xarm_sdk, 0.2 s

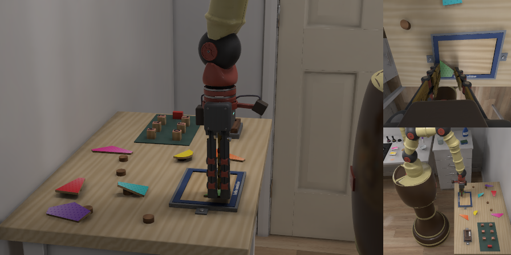R 453 -66 41, -2 6 -100, -2 -100 -5, 39. Base. Camera 330 1019 533, 16 -93 -32, -99 -16 -1
arm.set_servo_cartesian([453.1, -66.3, 40.7, -176.9, 1.4, -1.0])
arm.set_gripper_position(249)
base.move(0.0, 0.0, 0.0)

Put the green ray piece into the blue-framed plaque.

arm.set_servo_cartesian([453.0, -65.5, 38.2, -178.2, 0.2, -0.5])
arm.set_gripper_position(230)
base.move(0.3, 0.0, 0.0)
